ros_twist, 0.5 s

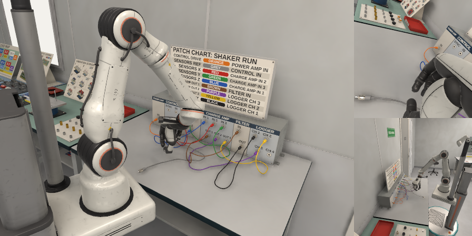R 404 187 86, -16 8 -98, 28 96 4, 6, tips 24 47 155, 25 87 157, 9 61 105, -14 57 94, -30 56 85. Base. Camera -153 -669 705, 54 74 -41, 82 -58 3

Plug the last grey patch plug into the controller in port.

twist: {linear: {x: -0.136, y: -0.013, z: -0.087}, angular: {x: 0.00, y: 0.14, z: 0.71}}
gripper: {position: 0.006}
thumb: {thumb_x: 0.000, thumb_y: 0.000, thumb_z: 0.000}
index: {index_x: 0.000, index_y: 0.000, index_z: 0.000}
middle: {middle_x: 0.000, middle_y: 0.000, middle_z: 0.000}
ring: {ring_x: 0.000, ring_y: 0.000, ring_z: 0.000}
little: {little_x: 0.000, little_y: 0.000, little_z: 0.000}
cmd_vel: {linear: {x: 0.000, y: 0.000}, angular: {z: 0.000}}
